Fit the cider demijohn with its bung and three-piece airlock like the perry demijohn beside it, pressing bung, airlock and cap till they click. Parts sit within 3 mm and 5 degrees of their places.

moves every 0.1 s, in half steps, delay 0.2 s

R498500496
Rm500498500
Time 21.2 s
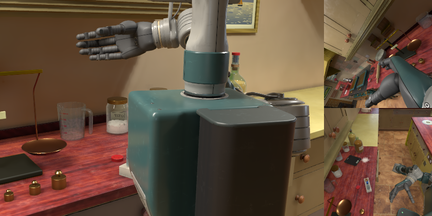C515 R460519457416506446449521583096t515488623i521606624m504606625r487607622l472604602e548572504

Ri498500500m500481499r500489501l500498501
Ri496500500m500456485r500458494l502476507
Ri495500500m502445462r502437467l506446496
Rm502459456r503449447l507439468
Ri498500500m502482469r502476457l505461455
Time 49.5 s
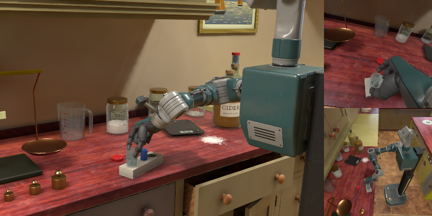C515 R477619551462591483459500591031t515515625i515578625m506544575r490540566l479539560e554576601

Rt500506499i500495500
Rt500505500
Rt500504500i500496500
Ri500496500
Rt500503500i500496500
Rt500503500i500499500
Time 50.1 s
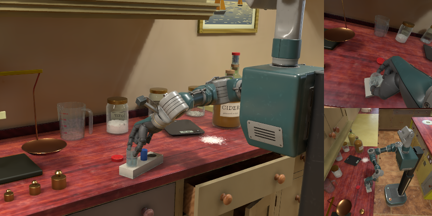C515 R477619551462591483459500591023t515521624i515574625m506544575r490540566l479539560e554576601

Rt500504499i500497499m500500499r500500499l500500499
Rt501509498i501491498m500500497r500500497l500500497
Rt501513497i501486497
R500496497m500500497r500500497l501500497
R500488497i502486497m500500497r500500497l501501498e497488500
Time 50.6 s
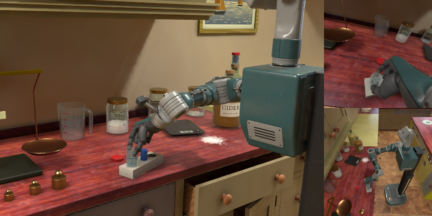C515 R477619551462591483459500591020t515523624i515572625m506544573r490540565l478539558e554576601

R501478498t501513497m500500497r500500497l501501498e497482503
R503484497m500500497r500500497l500501498
R503494497m500500497r500500497l500500498
R500498497
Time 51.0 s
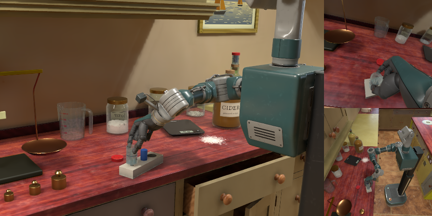C515 R477616551462591483459500591019t515523624i516571625m506544569r490540561l479540555e554573602

Rm500500497r500501497l500501498
hold
Rm500500497l500501498
R501490498
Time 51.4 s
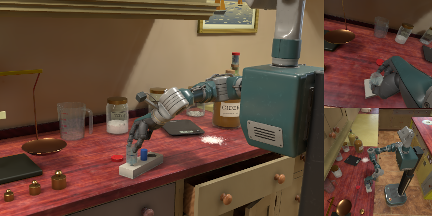C515 R477615551462591483459500591019t515523624i516571625m506544566r490541558l478541553e554573602

R501472498m500501498r499501499
R506450505
R516432515e510464516
R529428534t502513497i501487497r500502499e531456535
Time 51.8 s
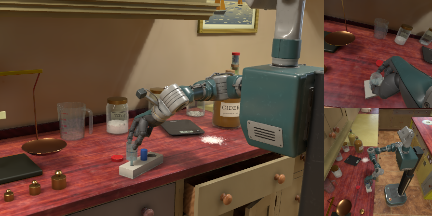C515 R477612552462591483459500591019t515523624i516571625m506544563r490542557l478542551e554572602

R547434553
R558444568500502500500
R561452575500506500500
R562460576501510498500e581478550
